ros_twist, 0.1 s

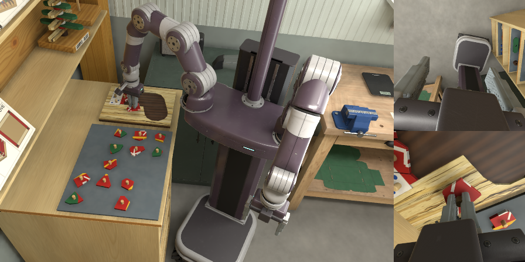R 8 -534 76, 1 1 -100, -11 99 0, 10. L 393 207 236, 0 0 -100, 0 -100 0, 94. Base. Camera 950 193 1127, -64 -27 -72, -45 89 7

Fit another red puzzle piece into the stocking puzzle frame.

right_twist: {linear: {x: -0.149, y: -0.135, z: -0.022}, angular: {x: 0.02, y: 0.00, z: -0.87}}
right_gripper: {position: 0.000}
left_twist: {linear: {x: 0.000, y: 0.000, z: 0.000}, angular: {x: 0.00, y: 0.00, z: 0.00}}
left_gripper: {position: 0.094}
cmd_vel: {linear: {x: 0.000, y: 0.000}, angular: {z: 0.00}}
